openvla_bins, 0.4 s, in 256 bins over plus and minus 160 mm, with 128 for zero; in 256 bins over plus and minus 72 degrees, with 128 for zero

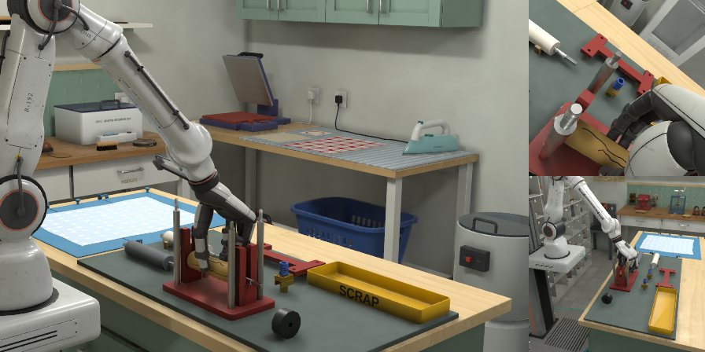R -108 192 1794, -14 99 10, 72 3 69, 33, tips 22 40 176, 34 94 178, 8 94 178, -14 57 90, -30 56 81. Base. Camera 660, 1 -98 -21

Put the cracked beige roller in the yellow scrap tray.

129 113 125 128 128 128 34 128 129 128 128 126 128 128 126 128 128 129 124 127 129 124 128 128 128
